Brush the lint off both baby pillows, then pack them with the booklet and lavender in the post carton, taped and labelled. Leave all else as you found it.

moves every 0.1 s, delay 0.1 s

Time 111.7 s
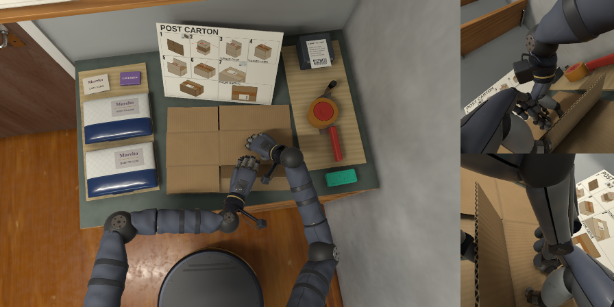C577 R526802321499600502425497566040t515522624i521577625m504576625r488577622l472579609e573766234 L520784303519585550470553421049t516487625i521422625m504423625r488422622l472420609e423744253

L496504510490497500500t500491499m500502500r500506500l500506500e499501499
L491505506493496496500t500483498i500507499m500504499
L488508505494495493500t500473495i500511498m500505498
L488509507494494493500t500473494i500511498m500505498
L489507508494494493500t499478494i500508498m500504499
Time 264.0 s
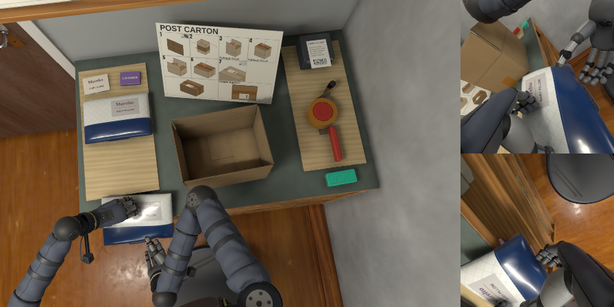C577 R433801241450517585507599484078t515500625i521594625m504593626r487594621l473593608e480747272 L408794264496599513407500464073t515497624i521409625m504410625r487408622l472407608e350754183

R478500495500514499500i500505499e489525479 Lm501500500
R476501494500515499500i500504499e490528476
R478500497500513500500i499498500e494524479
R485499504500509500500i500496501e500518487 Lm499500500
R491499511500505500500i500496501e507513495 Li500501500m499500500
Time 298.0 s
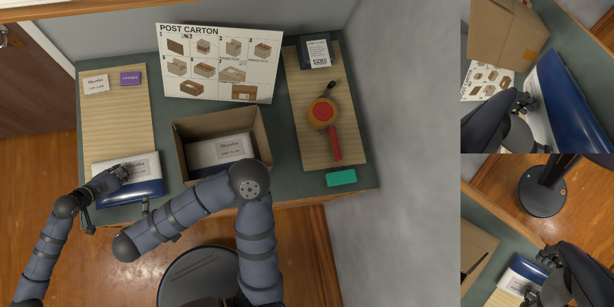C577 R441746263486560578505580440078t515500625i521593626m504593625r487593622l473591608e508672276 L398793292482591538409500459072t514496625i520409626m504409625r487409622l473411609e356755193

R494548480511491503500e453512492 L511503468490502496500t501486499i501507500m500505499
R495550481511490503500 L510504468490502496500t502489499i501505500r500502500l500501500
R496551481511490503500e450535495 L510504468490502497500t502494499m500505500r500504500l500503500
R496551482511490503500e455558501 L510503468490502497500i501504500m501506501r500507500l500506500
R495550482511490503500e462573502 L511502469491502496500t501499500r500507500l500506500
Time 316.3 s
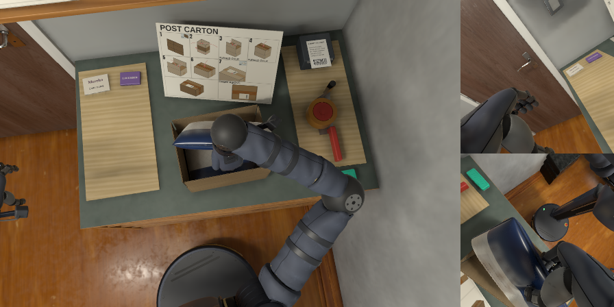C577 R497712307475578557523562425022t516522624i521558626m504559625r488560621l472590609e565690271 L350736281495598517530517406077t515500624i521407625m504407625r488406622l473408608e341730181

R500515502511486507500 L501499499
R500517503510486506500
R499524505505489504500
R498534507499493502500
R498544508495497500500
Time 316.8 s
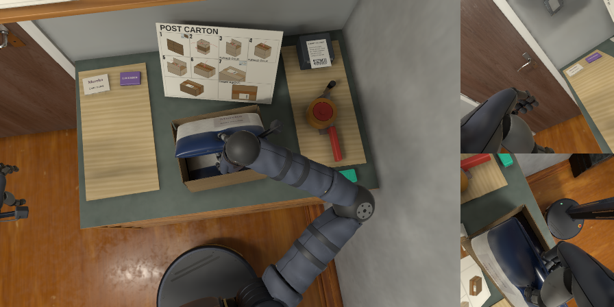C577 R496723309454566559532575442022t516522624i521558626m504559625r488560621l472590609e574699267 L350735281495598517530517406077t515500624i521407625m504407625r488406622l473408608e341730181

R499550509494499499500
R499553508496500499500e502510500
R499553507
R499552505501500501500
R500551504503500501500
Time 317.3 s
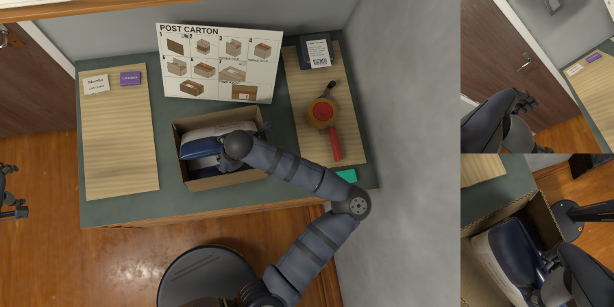C577 R495751314454570554533570437022t516522624i521558626m504559625r488560621l472590609e575706267 L350736281495598517530517406077t515500624i521407625m504407625r488406622l473408608e341730181

R500544502506500501500
R500535500508500502500t500518496
R500518500t500515497i500491497m500495498
R499503501502500500500t500514497i500492497
R498499502t500512498i500496498m500498499r500501500l499498501
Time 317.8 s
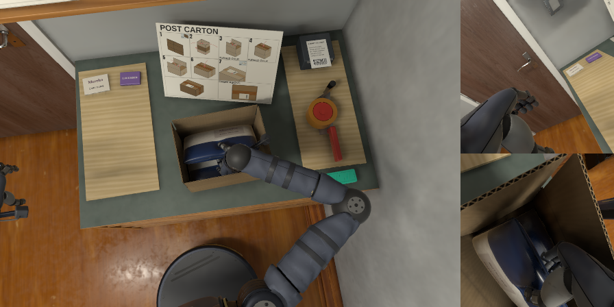C577 R495769315452564560532576444023t516521625i521558626m504559625r488560621l472590609e577712266 L350735281495598517530517406077t515500624i521407625m504407625r488406622l473408608e341730182

R499502501t499508499i499504499m500505500r500505500l501488501
R500504498t499505500i499509500m500509500r500508500l501486501
R500504496i499507499m500508499r500508500l501486499
R500504496496502499500t499504499i500506499m500508499r500509500l500496499
R499504496492503497500t499505499i500503498m500506499r500507500
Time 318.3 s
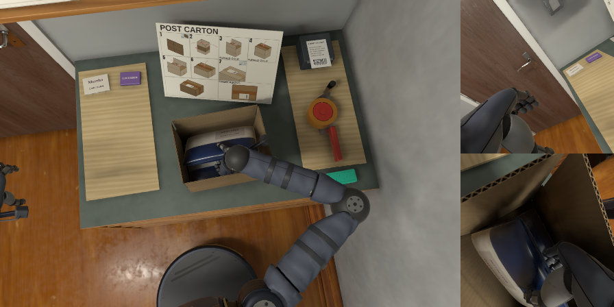C577 R495771315453565560532576443037t516519625i521572626m504570625r488569622l473573610e577713266 L350736281495598517530517406077t515500624i521407625m504407625r488406622l473408608e341730182

R498504497490504495500t499502499i500504499m501507500r500505500l500504500
R498505498490504495500t499499499i500503499m501507500r500504500l500505500
R499506498490504495500t499497499i500503499m501506500r500503500l500505500e486495511
R500506498490504496500t499494499i500504499m500504500r500504500l500505500
R499506498490504496500t499493500i500504500m500501500r500504500l500504500
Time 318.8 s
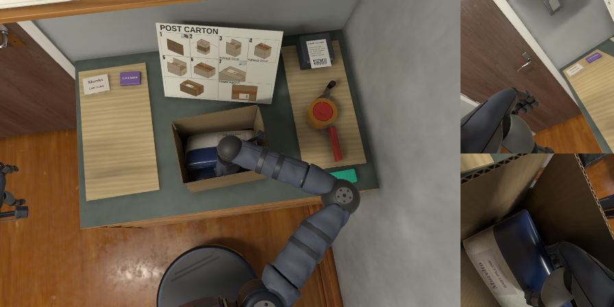C577 R494774313463579550533561428047t515519624i521580624m505581625r487577622l473579610e571711271 L350735281495598517530517406077t515500624i521407625m504407625r488406622l473408608e341730182

R499507498490504495500t500493500i500505500m499502500r500505500l500505500 L500500500
R499506499490504495500t501495501i500504501r500504500l500504500
R499507499490504496500t501496500i500505500m500503500r500504500l500505500
R500508498490504496500t500496500i500504500m500503500r500504500
R500508498490505495500t500496500i500504500m500504500r500504500l500503499
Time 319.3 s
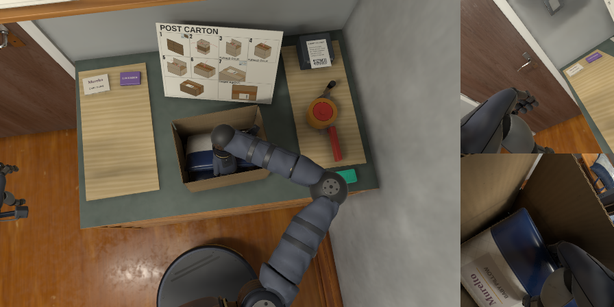C577 R494778312473589536531543415061t515510624i521587625m504584625r487584622l472587610e564711276 L350736281495598517530517406077t515500624i521407625m504407625r488406622l473408608e341730182

R500505499490505495500t500495500i500504500m500505500r500505500l500503499
R500503500490504495500
R500503500490504496500t500493500i500505500m500505500r500505500l500503499
R500503499490504496500r500503500l500503499
R500503498490504495500t501492500i500505500m500507500r500505500l500505498
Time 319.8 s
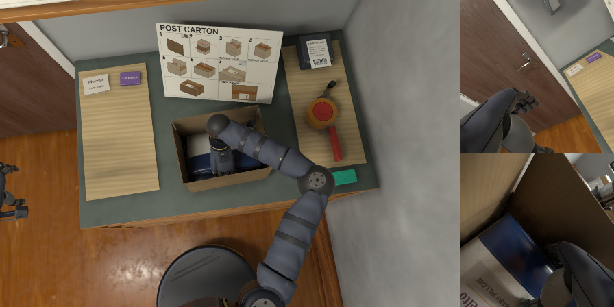C577 R495781311484597520526524407075t514502624i521594625m504589625r487591622l472591608e556713281 L350736281495598517530517406077t515500624i521407625m504407625r488406622l473408608e341730182

R500503498490504495500e484501507
R500503498489504496500t501492500i499505500m500510500r500505500l500505498
R501502498490504496500t501494500i499502501m500509500r500504500
R501498500494502497500t501493499i500502500m499511499r500505500l500504498
R500493501t501492498i500502501m499512499r500506500l500504498
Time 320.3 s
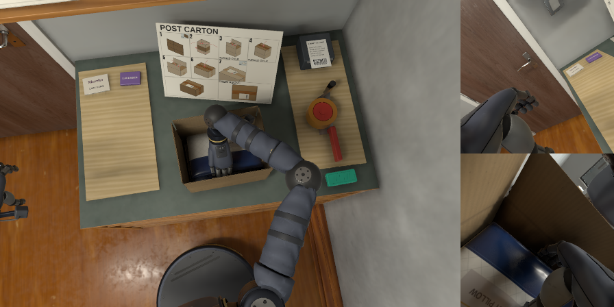C577 R495782309492600502521504402090t514494624i520601625m505598626r487597622l472598606e549715284 L350736281495598517530517406077t515500624i521407625m504407625r488406622l473408608e341730182

R500489502t502491497m499511498r500505500
R499488503i500503500m500509498r500505500l499504498
R499488503t500499500i500503499m500507498r500504500l500503498
R499486503t499512502i500495500m500498500r500496500l500497502
R500470501502500500500t499514503i500493501m500485501r500489500l500496502e503484498
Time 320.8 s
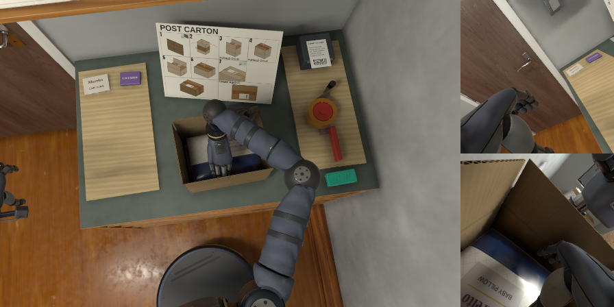C577 R495777311493600502521503402096t516486622i521604624m504611624r487605622l472602604e547713284 L350736281495598517530517406077t515500624i521407625m504407625r488406622l473408608e341730182

R501454499505500501500t499510502i500492501m500484502l500496502
R502447498506501501500m500494501r500496500l500497501
R502447498505501501500t500506500i500496500m500502500r500498500l500497502
R503450499504503501500t500502500m500497500r500499500l500501500e507481494
R504456500503507502500t500503500m500497500l500499501e507482494
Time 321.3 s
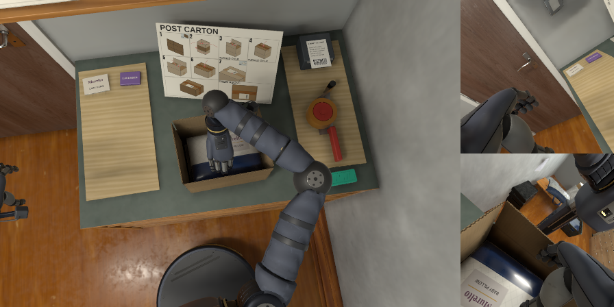C577 R496751311491599510520512403081t515501625i521594626m504599625r487594622l472596607e551704282 L350735281495598517530517406077t515500624i521407625m504407625r488406622l473408608e341730182

R505464501501513502500t500510501i500494501m500494500e509487493
R507472502500520503500t500499500i501500500m501500500
R510480503498528504500t500504500i500497500m500499500
R512488504495534505500t500494499i500503499m500499500
R513492504494537506500
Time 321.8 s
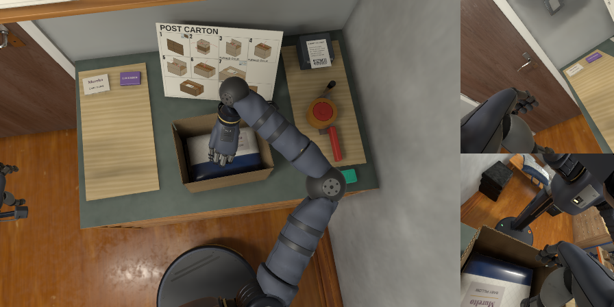C577 R500735312490599514482512402073t515505625i521591626m504595625r487594622l472595607e558698278 L350736281495598517530517406077t515500624i521407625m504407625r488406622l473408608e341730182

R513494504494538506500e529505482
R513494504495538506500
R513493503495538505500
R513493503494538506500
R513495504494536506500
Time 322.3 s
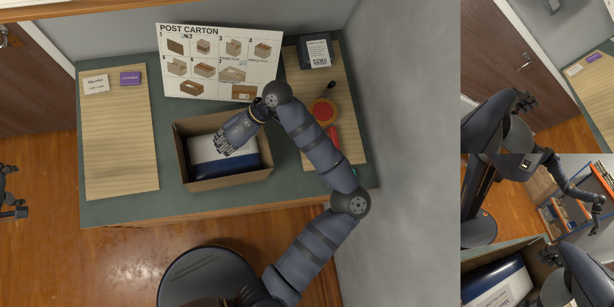C577 R507731314489599511421498439078t515501625i521593625m504593625r487594622l472595607e573702268 L350736281495598517530517406077t515500624i521407625m504407625r488406622l473408608e341730181

R508497503496522504500
R502498500499508501500
hold
R499500500
hold
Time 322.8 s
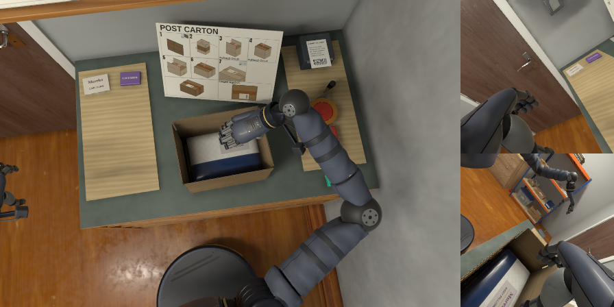C577 R509730315487599510407492463078t515501625i521593625m504593625r487594622l472595607e581706262 L350736281495598517530517406077t515500624i521407625m504407625r488406622l473408608e341730181

hold
R501501500
hold
hold
hold
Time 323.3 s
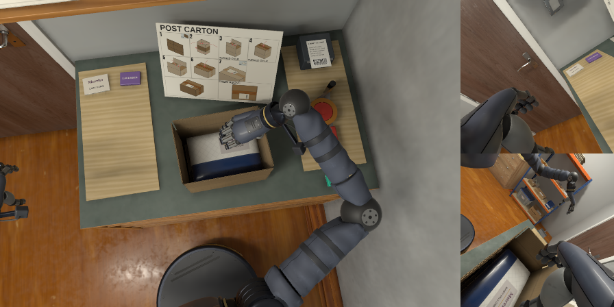C577 R509730315487599510407492463078t515501625i521593625m504593625r487594622l472595607e581706262 L350736281495598517530517406077t515500624i521407625m504407625r488406622l473408608e341730181

hold
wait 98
B502500494
B505500482
B509500469
R502501501 L502500503 B512500458
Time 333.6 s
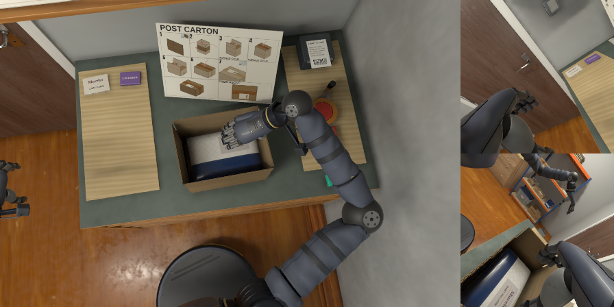C577 R512730314488599510407492465078t515501625i521593625m504593625r487594622l472595607e582706260 L352735285495598517528518406077t515500624i521407625m504407625r488406622l473408608e341730185

R503501501 B515499448
B517499438
L501500500 B519499433
R501500499 L501500500 B520499428
B521498425
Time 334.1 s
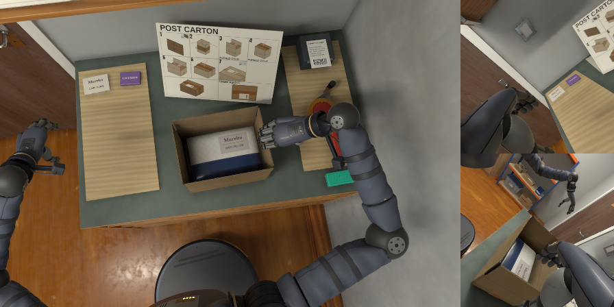C577 R540730312490599512401492485078t515501625i521593625m504593625r487594622l472595607e597706244 L376735316499598517508517402077t515500624i521407625m504407625r488406622l473408608e345730221

R501500500 L501500500 B522498424
B521498427
B520499431
B518499437
B516499443
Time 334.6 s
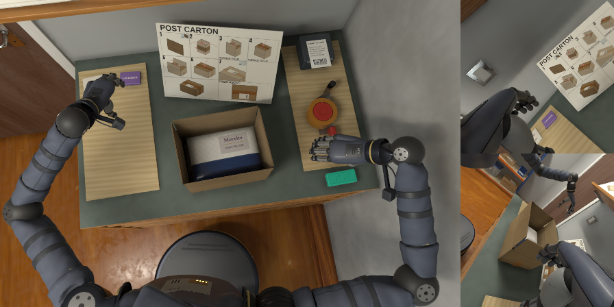C577 R575731300494599515401492513078t515501625i521593625m504593625r487594622l472595607e610706218 L419736349503599517480517403077t515500624i521407625m504407625r488406622l473408608e362730267

B513499452
R499500500 B510499464
L498499499 B507499476
B504500488
R497499500 L497500499
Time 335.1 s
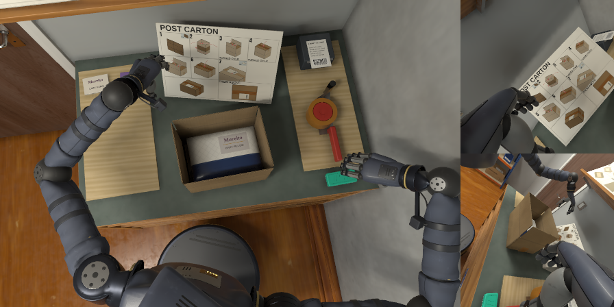C577 R593731288496599515405491529078t515501625i521593625m504593625r487594622l472595607e614706202 L447736362506599516465517408077t515500624i521407625m504407625r488406622l473408608e378730290

R498499500
hold
hold
hold
hold
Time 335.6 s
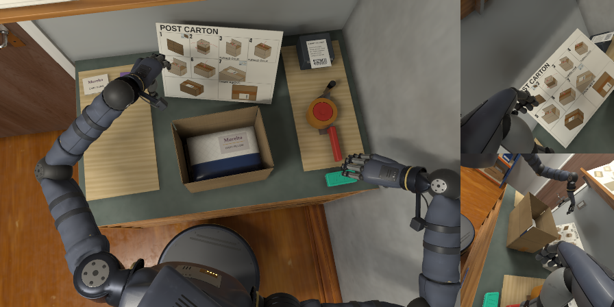C577 R593730288496599516405492530078t515501625i521593625m504593625r487594622l472595607e614706202 L448736363506598516464517408077t515500624i521407625m504407625r488406622l473408608e378730291

L499500500
hold
hold
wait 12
L497502501500499500500t500498500i500501500m500501500l500499500
L483512508499496500500t500495500i500502500r500502500
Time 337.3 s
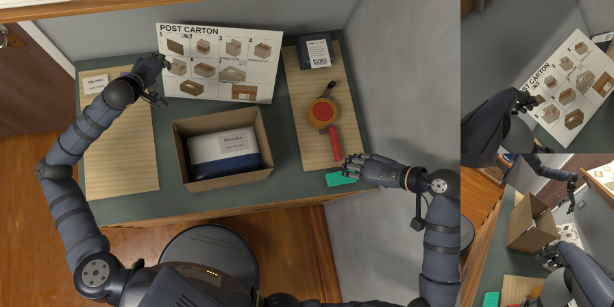C577 R593730288496599515405492530078t515501625i521593625m504593625r487594622l472595607e614706202 L448736363506598516464517408077t515500624i521407625m504407625r488406622l473408608e378730291

L468524517497492500500t500491500i500505500m500503500
L461530520496491500500t500499500i500501500m500502500
L460530521496490501500t500502500m500501500
L460530520497490501500
L461530520497490501500
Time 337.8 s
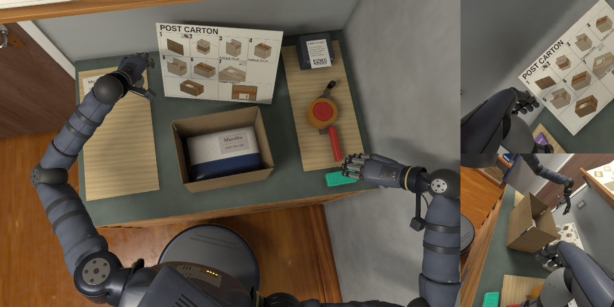C577 R592730288496599516405492530078t515501625i521593625m504593625r487594622l472595607e614706202 L432748371504599512477512403071t515495624i521410625m504409625r488408622l473407608e374733287

L463531521497491501500
L467533522497491500500
L471536523498491500500
L475538523498492501500
L480540524498493501500e515507509
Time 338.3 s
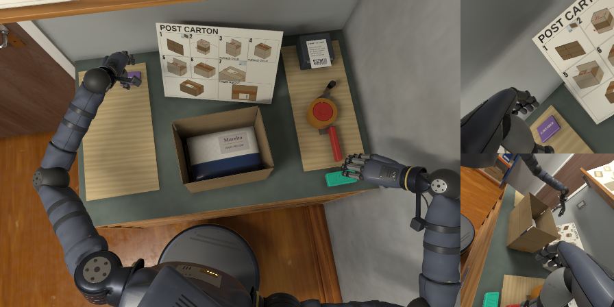C577 R592730288496599516405492530078t515501625i521593625m504593625r487594622l472595607e614706202 L412766382502600506494506400072t515497624i521409625m504409625r488408622l473407608e374737286

L484542526498494501500e521506512
L486543527499494501500
L488541525499494501500
L493525515
L499508505
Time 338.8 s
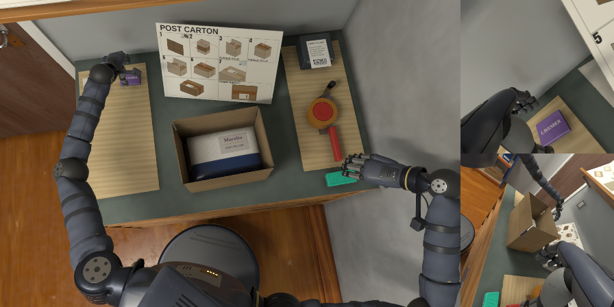C577 R593730288496599516405492530078t515501625i521593625m504593625r487594622l472595607e614706202 L403789396500600501506501400072t515497624i521409625m504409625r488408622l473407608e387741292

L500499500501499500500
hold
L500499500
hold
hold
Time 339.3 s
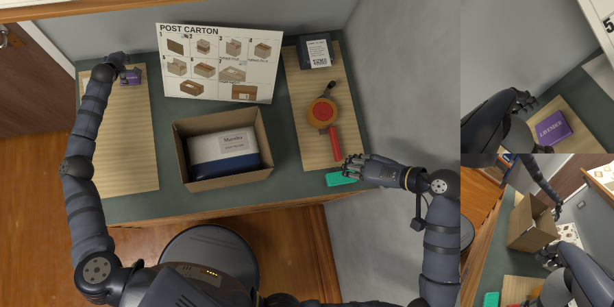C577 R593730288496599516405492530078t515501625i521593625m504593625r487594622l472595607e614706202 L402791397500600502508502400072t515497624i521409625m504409625r488408622l473407608e388741293

hold
L500500501
L500500501
hold
hold
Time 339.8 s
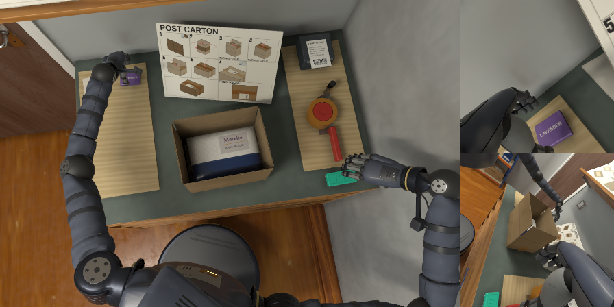C577 R593730288496599515405492530078t515501625i521593625m504593625r487594622l472595607e614706202 L402791397500600502508502400072t515497624i521409625m504409625r488408622l473407608e389741293

hold
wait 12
L500516499500501500500
L500530499
L500531499
L501522500
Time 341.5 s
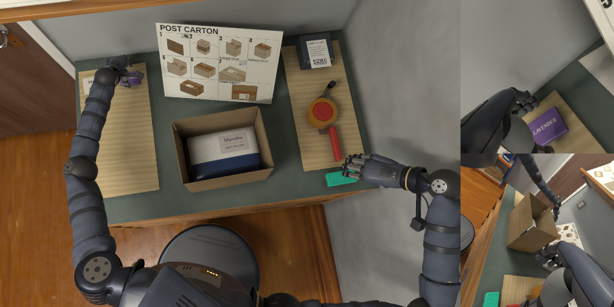C577 R593730288496599516405492530078t515501625i521593625m504593625r487594622l472595607e614706202 L402799397500600501507501400072t515497624i521409625m504409625r488408622l473407608e390744293

L500512500
hold
hold
Lt500495500i500505500m500504500r500503500l500507501
Lt500487500i500513500m500512500r500511500l500514501
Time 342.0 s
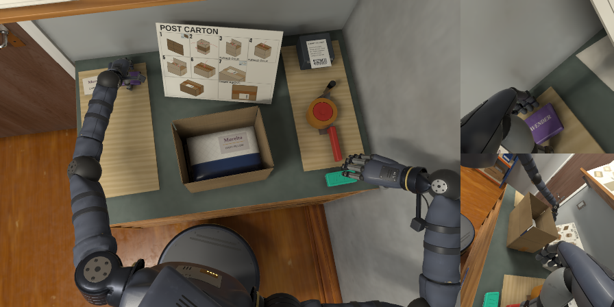C577 R593730288496599516405492530078t515501625i521593625m504593625r487594622l472595607e614706202 L402803397500600502507501400072t515497624i521409625m504409625r488408622l473408608e392745293

Lm500512500
Lt500487500i500506500m500510500r500511500l500505500
Lt500496500i500505500r500505500l500502500
Lt500498500i500501500m500499500r500507500l500503500
Lt501494500i500503500m500500499
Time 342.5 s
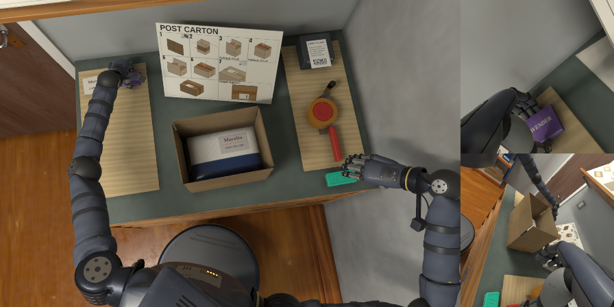C577 R593730288496599516405492530078t515501625i521593625m504593625r487594622l472595607e614706202 L402803397500600501507501400052t515489624i521422625m504422625r488421622l473421609e392745293

Lt501489499i500504499m500501499r500502499
Lt501487499m500503499r500502499
L500502500t501486499i500505500m500504500l500502500
Lt500487499i500506500r500501500
Ll500502500
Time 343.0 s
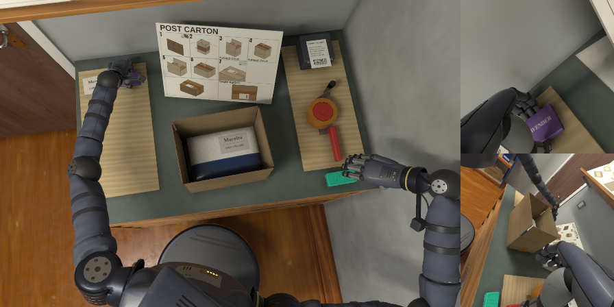C577 R593730288496599516405492530078t515501625i521593625m504593625r487594622l472595607e614706202 L402803397500600501507501400051t515488624i521422625m504422625r487423622l473425609e392745293

hold
hold
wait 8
L500488500
L501474498
L504466491
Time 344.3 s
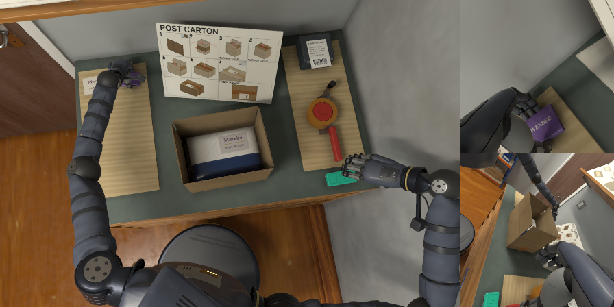C577 R593731288496599515405492530078t515501625i521593625m504593625r487594622l472595607e614706202 L403801397500600501507501400050t515488624i521423626m504422625r487422622l473426609e391745293

L508466481500501500500
L512466472499501500500e470492486
L515466466498501500500
L517466463
L518466463498501499500
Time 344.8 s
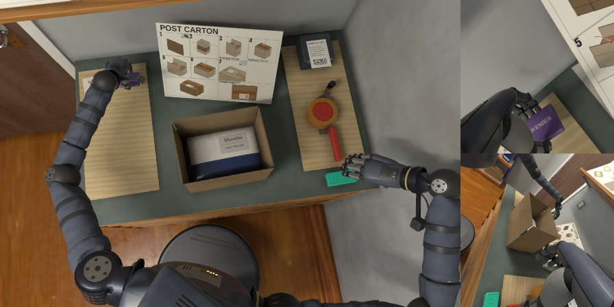C577 R593730288496599515405492530078t515501625i521593625m504593625r487594622l472595607e614706202 L408783386499600501506501400050t515488624i521422626m504422625r487422622l473426609e377741287

L518466463498502499500
L518466463
L517465463498501500500
L517465463497501500500
L518466463
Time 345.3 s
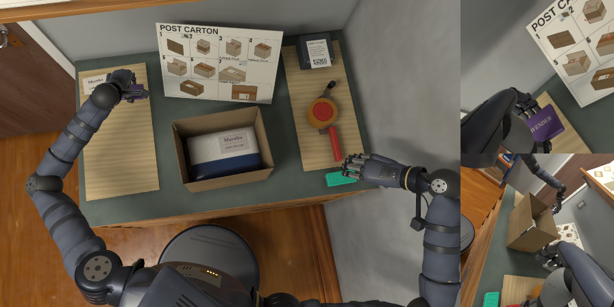C577 R593730288496599515405492530078t515501625i521593625m504593625r487594622l472595607e614706202 L417764366500600500504500400050t515488624i521422626m504422625r487422622l473426609e368737281

L518466463498502500500
L518466463e498486502
L520467465498501499500
L524471469498501499500
L530476473498502500500
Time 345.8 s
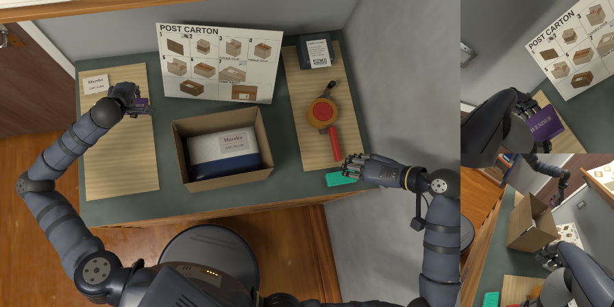C577 R593730288496599515405492530078t515501625i521593625m504593625r487594622l472595607e614706202 L427746346500600498502498400050t515488624i521422626m504422625r487422622l473426609e366731281

L537483478e523489521
L543489483498501500500e524481522
L548493487e525475522
L551496490e530470522
L552497491e532470521
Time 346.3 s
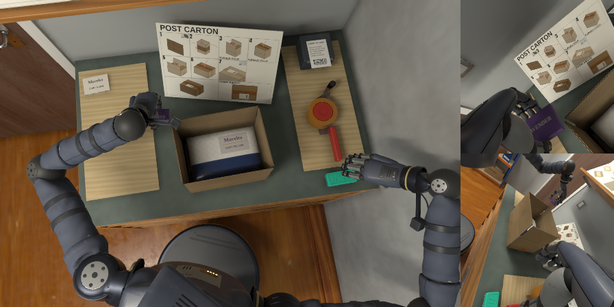C577 R593731288496599515405492530078t515501625i521593625m504593625r487594622l472595607e614706202 L448738334500600495500495400050t515488624i521422626m504422625r487422622l473426609e377723292

Re500501500 L552498491499501500500e536473519
L552498490e538474516
L552498491t499487499m500504499e541478514
L552498491e543478511
L552498491499501499500e546484509
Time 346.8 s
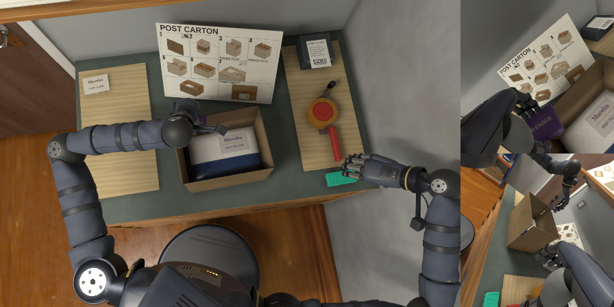C577 R593731288496599515405492530078t515501625i521593625m504593625r487594622l472595607e614706202 L476737329499600494499494400050t515488624i521422626m504422625r487422622l473426609e398708301

L551498491e548492507
L549501491e547495504
L541511493
L531523495
L520536497
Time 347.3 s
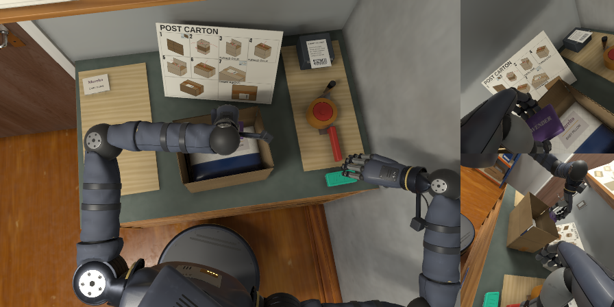C577 R593731288496599515405492530078t515501625i521593625m504593625r487594622l472595607e614706202 L503738325500600493498493400050t514488624i521422626m504422625r487422622l473426609e423703305

L510543499
L504529500
L501510499
hold
hold
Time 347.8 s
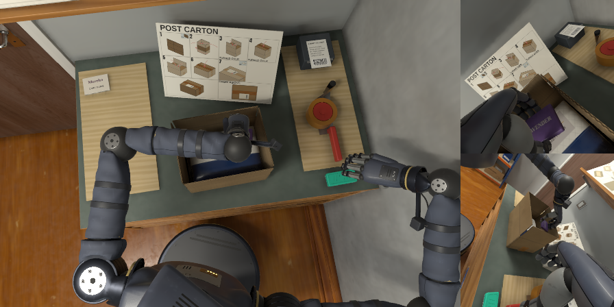C577 R593730288496599515405492530078t515501625i521593625m504593625r487594622l472595607e614706202 L509753324500600493498493400050t514488624i521422626m504422625r487422622l473426609e428711305

hold
hold
L499500501
hold
hold
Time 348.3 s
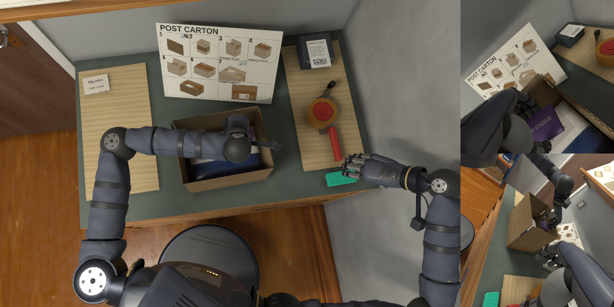C577 R593730288496599515405492530078t515501625i521593625m504593625r487594622l472595607e614706202 L509753324500600493498493400050t514488624i521422626m504422625r487422622l473426609e428712305

hold
hold
L499518500
L499536500e498515501
L500543500
L500541500
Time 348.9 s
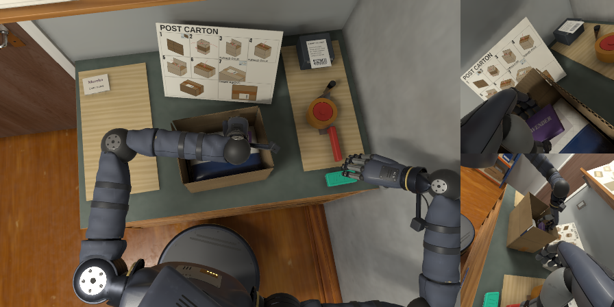C577 R593731288496599516405492530078t515501625i521593625m504593625r487594622l472595607e614706202 L509761324500600493498493400050t514488624i521422626m504422625r487422622l473426609e427715305

L500536500
L500528500
L500521499
L500515499t500491499i499505499m500503499
L499508500t500497500i500502500m500501500r500501500
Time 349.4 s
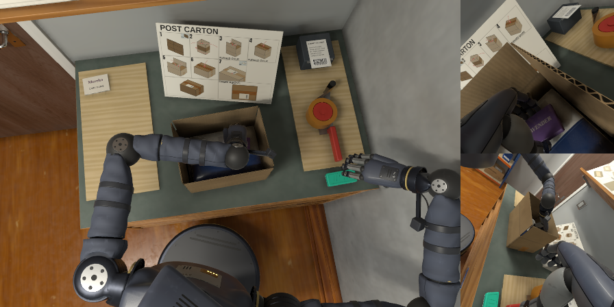C577 R593730288496599516405492530078t515501625i521593625m504593625r487594622l472595607e614706202 L509779324500600493498493400050t514488624i521422626m504422625r487422622l473426609e427725305

Lt500501500i500499500m500499500r500499500l500499500
Lt500502500i500498500m500498500r500497500l500497500
Lt500503500i500496500m500496500r500496500l500496500
L500500500t500504500i500495500m500495500r500495500l500495500
Lt500507500i500491500m500491500r500491500l500488500
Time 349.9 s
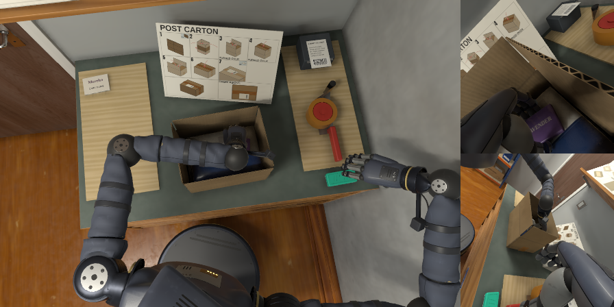C577 R593730288496599516405492530078t515501625i521593625m504593625r487594622l472595607e614706202 L509781324500600493498493400055t514490624i521420625m504420625r487420622l473423609e427726305

Lt500504500
Lt501502500
hold
Ll500499500
hold
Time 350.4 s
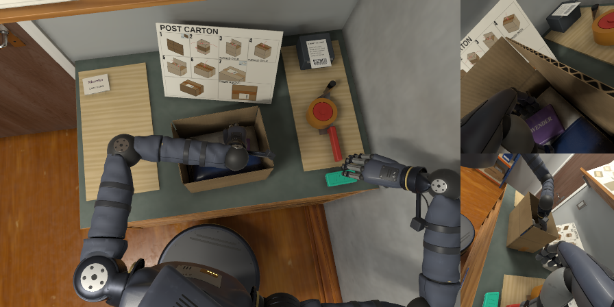C577 R593730288496599515405492530078t515501625i521593625m504593625r487594622l472595607e614706202 L509781324500600493498493400069t515496624i521411625m503411625r487411622l473411609e427726305

Ll500498500
hold
hold
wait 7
L500496500
L500477500e498484502
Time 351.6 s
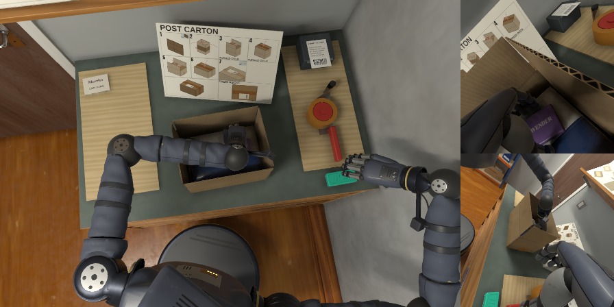C577 R593730288496599515405492530078t515501625i521593625m504593625r487594622l472595607e614706202 L509781324500600493498493400069t515496624i521411625m503411625r487411622l473411609e427726305

L500456500500501500500
L500446500
L500446500
L500447500
L498448501e503469498
